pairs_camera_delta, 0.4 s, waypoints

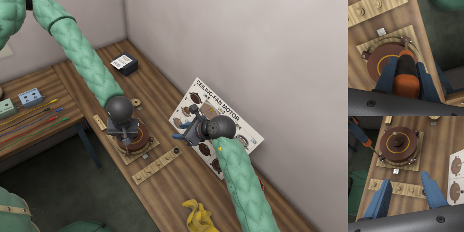R 20 61 811, -63 10 77, 53 -68 51, 46. L -201 93 856, -11 55 83, -99 1 -14, 29. Base. Camera 1801, 10 -56 -82

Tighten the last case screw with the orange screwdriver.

R: position x=+0 y=+0 z=+0 rotation rx=-0.1 ry=+0.0 rz=+0.1 | L: position x=-1 y=+1 z=+2 rotation rx=-5.8 ry=+29.8 rz=+43.2 grip=-10 | base forward=+0 left=+0 turn_left=+0.0
